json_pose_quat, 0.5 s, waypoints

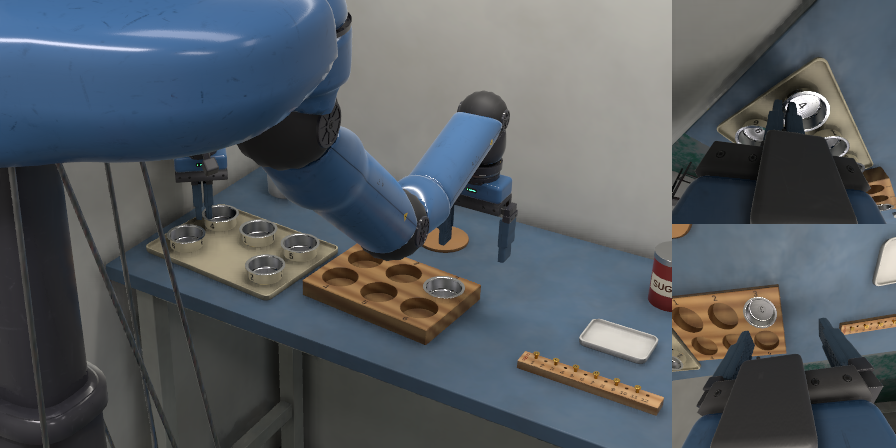R 658 -179 131, 0 0 -100, 0 -100 0, 94. L 653 373 36, 0 0 -100, 64 -77 0, 7. Camera -783 -821 1027, 74 47 -48, 53 -85 0
{"right": {"position": [0.658, -0.179, 0.131], "rotation": [0.001, 1.000, 0.001, -0.001], "gripper": 0.094}, "left": {"position": [0.653, 0.373, 0.036], "rotation": [0.002, 0.940, 0.342, -0.002], "gripper": 0.007}}

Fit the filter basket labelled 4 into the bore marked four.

{"right": {"rotation": [0.000, 1.000, 0.000, -0.001]}, "left": {"position": [0.652, 0.372, 0.064], "gripper": 0.000}}
